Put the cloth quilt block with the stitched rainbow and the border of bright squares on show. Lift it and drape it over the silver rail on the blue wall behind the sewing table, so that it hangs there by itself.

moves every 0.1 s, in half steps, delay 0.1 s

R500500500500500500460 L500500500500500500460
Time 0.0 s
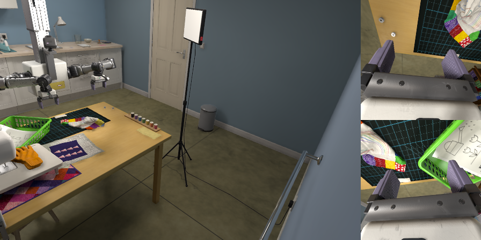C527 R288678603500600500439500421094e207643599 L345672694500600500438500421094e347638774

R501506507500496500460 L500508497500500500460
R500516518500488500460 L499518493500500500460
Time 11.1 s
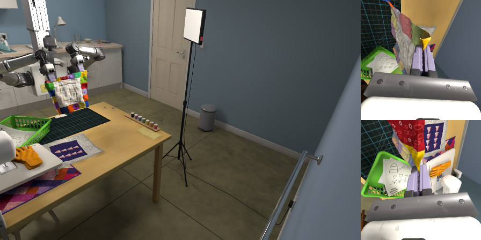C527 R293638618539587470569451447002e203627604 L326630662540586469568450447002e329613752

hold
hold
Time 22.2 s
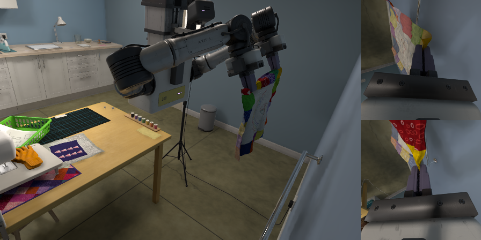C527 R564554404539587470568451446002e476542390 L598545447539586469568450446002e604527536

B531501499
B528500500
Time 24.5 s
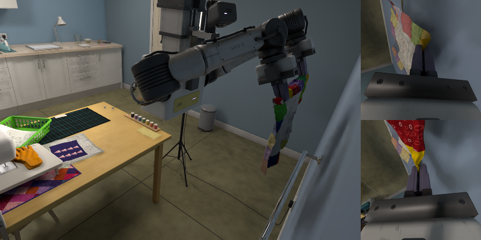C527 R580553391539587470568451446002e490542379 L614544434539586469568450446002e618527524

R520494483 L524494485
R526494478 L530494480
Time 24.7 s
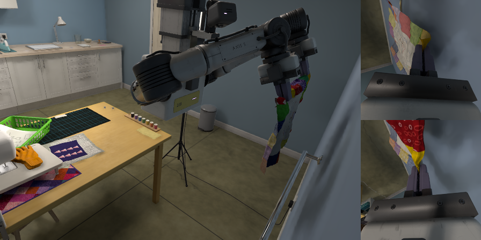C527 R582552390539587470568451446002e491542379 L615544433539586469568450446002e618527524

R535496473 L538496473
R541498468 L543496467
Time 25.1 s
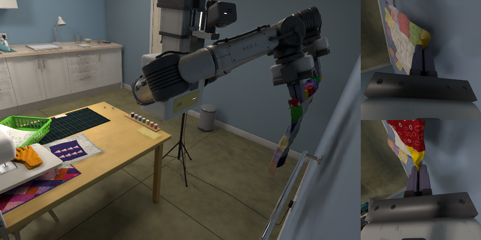C527 R589551384539587470568451446002e496542380 L622542427539587469568450446002e617529519

R552504459e540500513 L555504459
R547508463499500498500e534502513 L549506462
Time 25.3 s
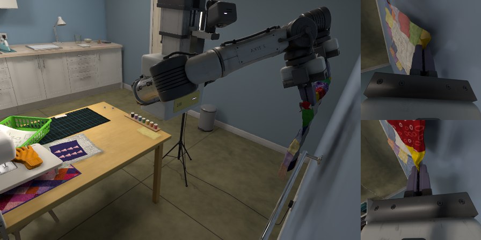C527 R596551379539587470568451446002e503542382 L629542422539587469568450446002e615531512

R539512469e529506510 L541512468500498500500
R532518476e525510505 L533518474
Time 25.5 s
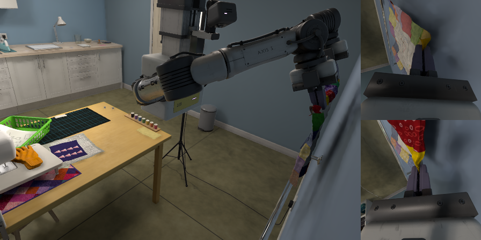C527 R599551376539587470568451446002e505542383 L632542419539587469568450446002e614531510

R524526482e516512500 L526526481
R518536487 L520534486
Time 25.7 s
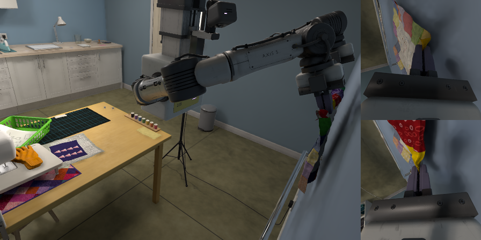C527 R602553374539587470568450446002e507543384 L635544416539587469569450447002e613533507

R509548492 L510548494
R503558497 L504558499e522520513
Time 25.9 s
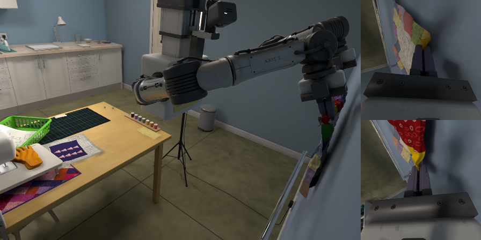C527 R604557373539587469568450446002e509544383 L637548415539587469569450447002e614535506

R500570500 L500570500e524522516
R500578500 L500576500500500500500e526528515
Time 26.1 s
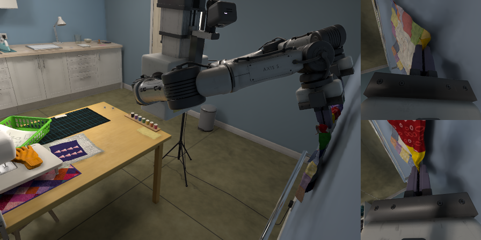C527 R604564372539587469568450446002e508547382 L637555415539587469568450447002e616537507

R499582498 L500582500e526534512
R500584500 L501584502e525536511
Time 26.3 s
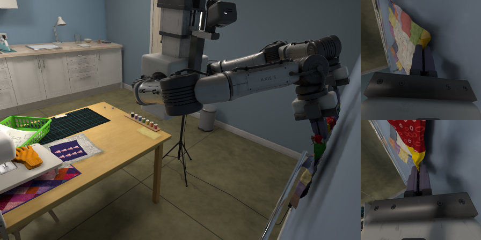C527 R604574372539587469568450446002e506553379 L637565415539587469568450447002e620542509

R500582500 L500584500e522534508
R500582500 L502580499
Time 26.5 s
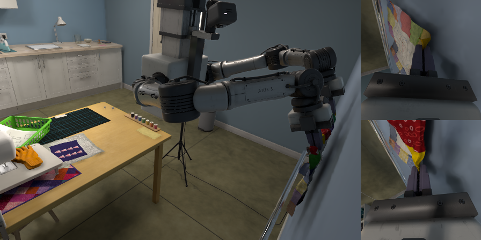C527 R604583372539587469568450446002e506557377 L637574415539587469568450447002e622545510

R500578500 L508578494
R500574500 L512576492
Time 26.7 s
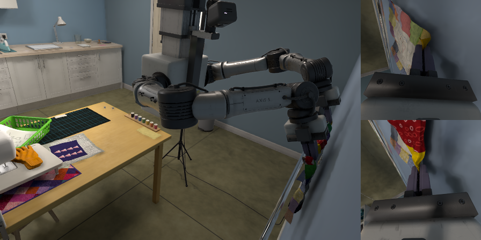C527 R604589372539587469568450446002e505559377 L637580415539587469568450447002e623547510

R491564505496498495500 L501566502497500497500
R482554513494498492500e473522486 L483554514494500492500
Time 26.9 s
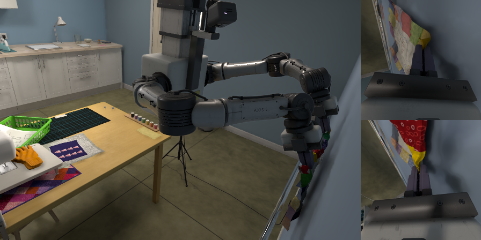C527 R603598373540586469568449447002e504564375 L638589414540586469568449447002e626553510

R470542523492500491500e466512487 L465540527492500491500e515500530
R464530528494500492500 L454530536492500491500e511490532
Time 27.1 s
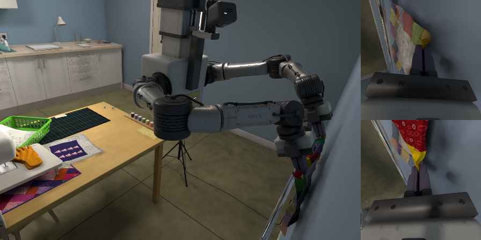C527 R601602374542584467567446448002e502565374 L636593416542584467566446448002e627554512

R456520532494500492500 L442520543494500492500e511490532
R453518534494500492500 L435520547495500491500e526546525
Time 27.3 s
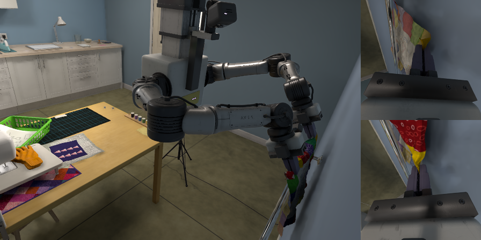C527 R597605377545582465565443449002e498566373 L631596420545582464564443449002e628553515

R455520533494500492500 L437524546495500491500e537622513
R458524531494500492500 L444532545494498492500e532662504
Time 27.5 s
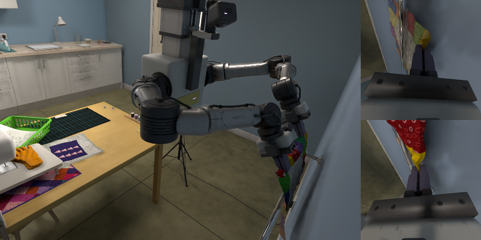C527 R592606381547580463563440451002e494567372 L624598425547580463562440450002e630556518

R459530532494500492500 L447540545494498492500
R459536532494500492500 L445550544494498492500e499656496
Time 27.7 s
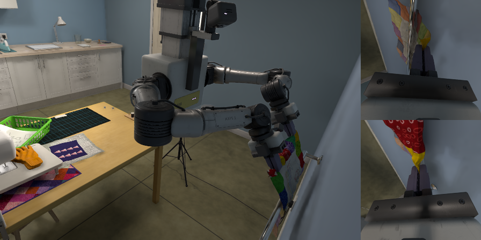C527 R587610385550577461561436453002e489569370 L616602431550577460561436452002e635579519

R462548529494500492500 L448564541495498491500e486650493
R464556525492500491500 L453578537495498491500e479638500
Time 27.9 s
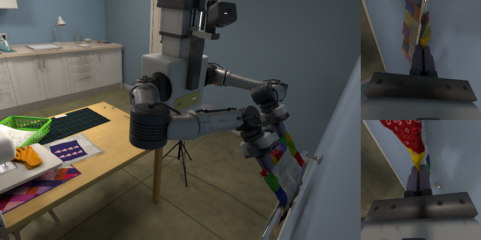C527 R583615389552575459559434454002e487572370 L611609435552575459559434454002e633595518

R473558520494500490500 L462582529494500490500e477614509
R479562515494500490500 L471586522492500491500e472610516
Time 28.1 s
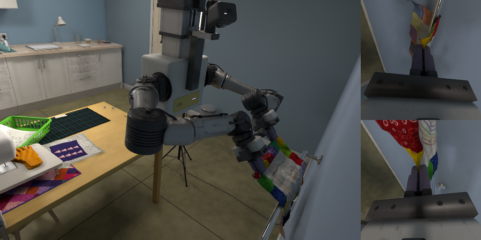C527 R580621391555572457557430456002e485576369 L607617439555572457556430456002e631607519

R489564509492500491500 L482588513492500491500e464612523
R495566504492500491500 L492590506495500491500e455618527
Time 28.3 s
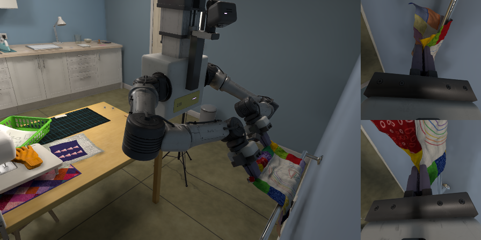C527 R578626392557570456555428457002e485578369 L605624440556569455555428457002e630613520

R502562499492500491500 L503586497494500490500e451608531
R508560494494500492500 L511584491492500491500e452594533
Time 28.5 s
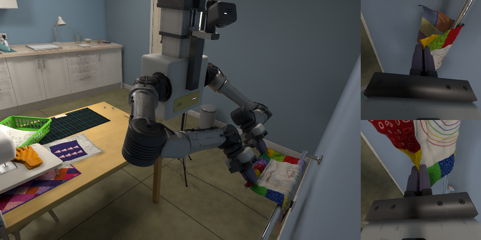C527 R578634392559566454552425459002e485585369 L605635440559566454552425459002e623630525

R514556488494500492500 L520576486492500491500e455580533
R520550486492500491500 L527568482492500491500e454570529
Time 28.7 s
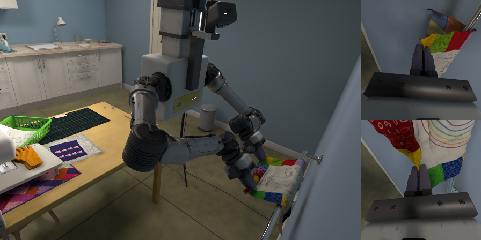C527 R579639391561564453550423461002e485587369 L606642439560564452550423461002e620635526

R518542485492500491500 L529558478492500491500e456556522
R518532485492500491500 L527546480494500490500e462544517
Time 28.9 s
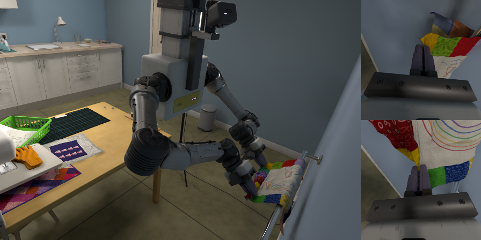C527 R581644390563561451548420463002e487591370 L609649437562561451548421463002e615642530

R515520487492500491500 L523530483494500490500e471532512
R511514491492500491500 L515520487492500491500e477524509
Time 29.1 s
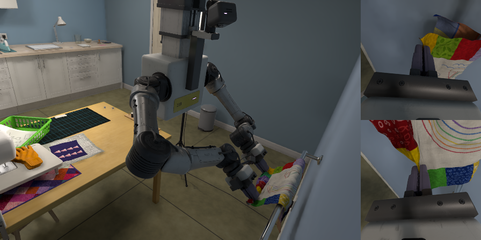C527 R584647388565557449545418465002e488594370 L612654435565557449544418465002e610649532

R505506496494500492500 L509510492494500492500e487514506
R502502499 Le495506504
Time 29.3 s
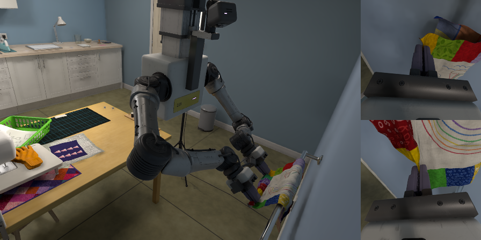C527 R584648388566554448543416467002e488595370 L612655434566554448543416467002e609650532

hold
hold
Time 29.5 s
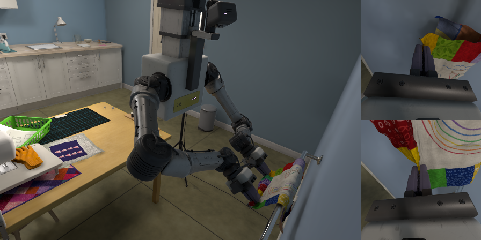C527 R584648388567553448542415468002e488596370 L613655434567553448542415467002e608651533

hold
hold
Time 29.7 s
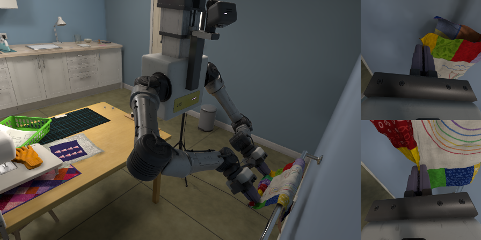C527 R584648388567553448542415468002e488596370 L613655434567553448542415467002e608651533

hold
hold
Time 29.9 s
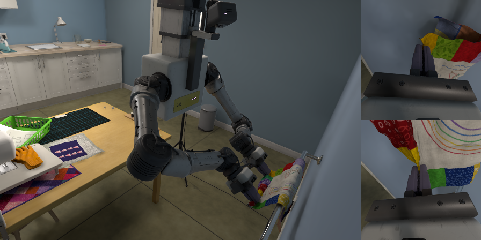C527 R584648388567553448542415468002e488596370 L613655434567553448542415467002e608651533

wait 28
R500500500500500500540 L500500500500500500540
R500500500500500500540 L500500500500500500540
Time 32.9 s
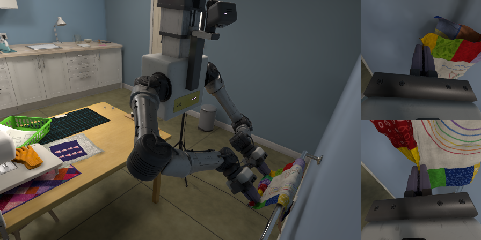C527 R584648388567553448542415468002e488596370 L613655434567553448542415467002e608651533

R500500500500500500540 L500500500500500500540
R500500500500500500539 L500500500500500500540
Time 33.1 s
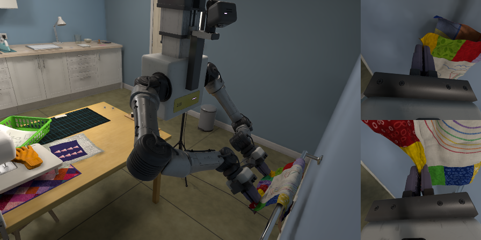C527 R584648388567553448542415467015e488596370 L613655434567553448542415467010e608651533

L500500500500500500536
hold
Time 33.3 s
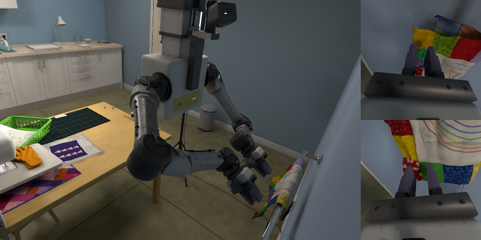C527 R584648388567553448542415467029e488596370 L613655434567553448542415467023e608651533

hold
hold
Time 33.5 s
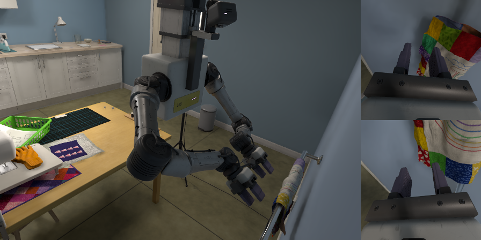C527 R584648388567553448542415467045e488596370 L613655434567553448542415467041e608651533

R497500500500500500514 L498498501500500500514
R490500503501500502500 L496496508e494508505
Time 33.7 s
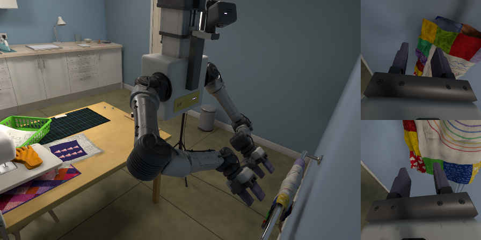C527 R584648388567553448542415467050e488596370 L613655434567553448542415467050e608651533

R478500508503500503519 L490494516503500503519e485516510
R458500515505500506500 L480492532505500509500e470528515
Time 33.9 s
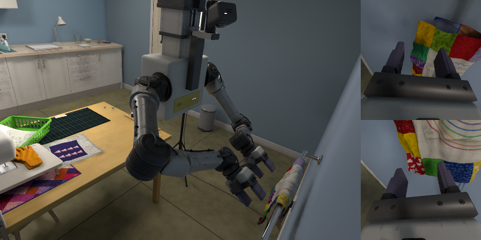C527 R583648388566554448543416467064e488596370 L612654435567554448542416467064e608651533

R440500522509500511519 L472486544508500512519e471528519
R427500525510500512500 L469486553509500511500e483518520
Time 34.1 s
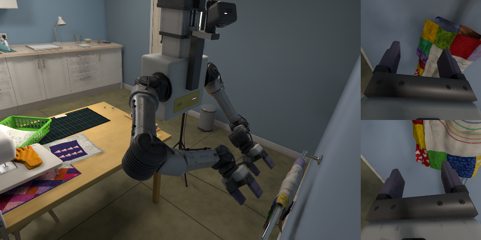C527 R576648391564558450546419464082e483595370 L609653440564558450546419464083e603655536

R427500528510500512512 L470484554510500512512e494508518
R427500528510500512500 L470482554510498512500e497504515
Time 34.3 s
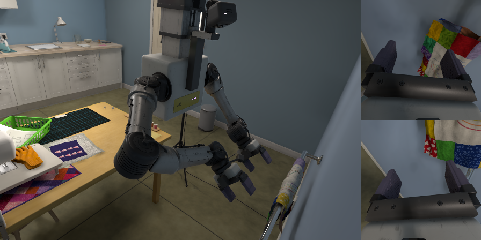C527 R570648393562561452548421462092e480594369 L607652444562561451548421462092e603656537

R433500526510500512500 L469484550508498512500e498504513
R447500518508502509500 L474488538508500509500
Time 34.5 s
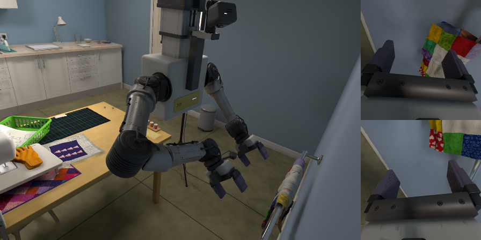C527 R563648396560566454552425459094e475593369 L603650450559566454552425460094e603656539

R468500511504502507500 L485492523505500506500
R487500506 L496496511
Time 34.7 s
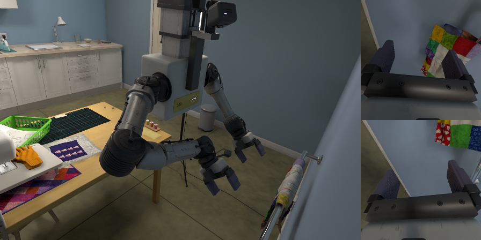C527 R557648398557569455554427457094e471592369 L601649454557569455554427458094e603657540

R496500501 L498500504
hold
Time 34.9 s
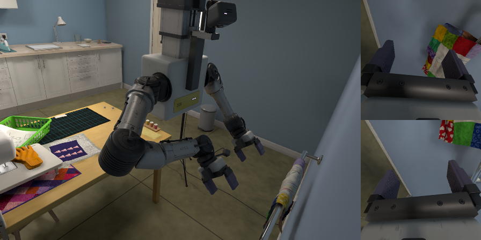C527 R557648398556570456554428457094e470592369 L601648454557569455555428458094e602657540

R500500500
hold
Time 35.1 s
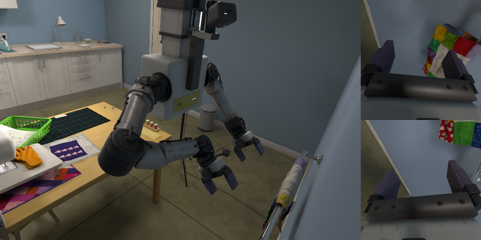C527 R556648398556570456555428457094e470592369 L600648454557569455555428458094e602657540

hold
hold
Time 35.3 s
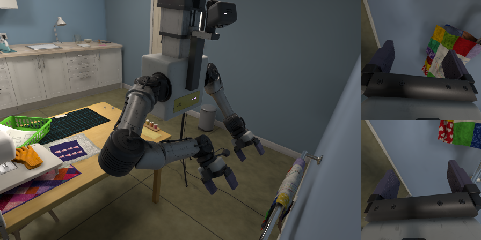C527 R557648398556570456555428457094e470592369 L601648454557569455555428458094e602657540

hold
hold
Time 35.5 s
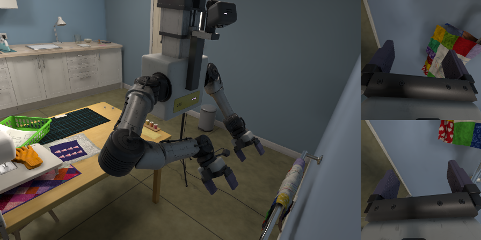C527 R556648398556570456555428457094e470592369 L601648454557569455555428458094e602657540

hold
hold
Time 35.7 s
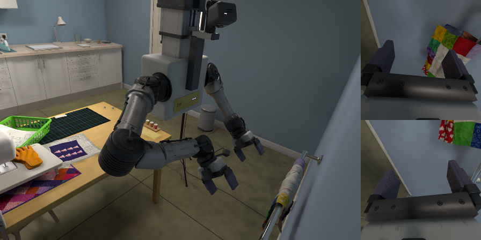C527 R557648398556570456555428457094e470592369 L601648454557569455555428458094e602657540

hold
hold
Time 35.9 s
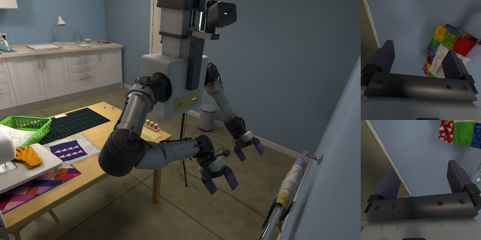C527 R557648398556570456555428457094e470592369 L601648454557569455555428458094e602657540

hold
hold
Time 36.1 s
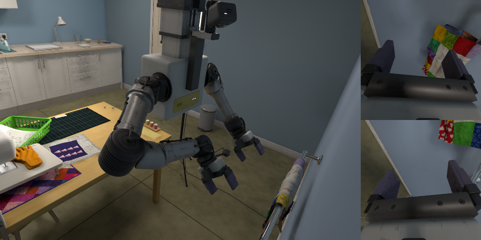C527 R557648398556570456555428457094e470592369 L601648454557569455555428458094e602657540

hold
hold
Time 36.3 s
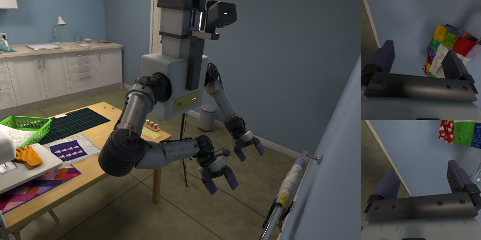C527 R557648398556570456555428457094e470592369 L601648454557569455555428458094e602657540

done
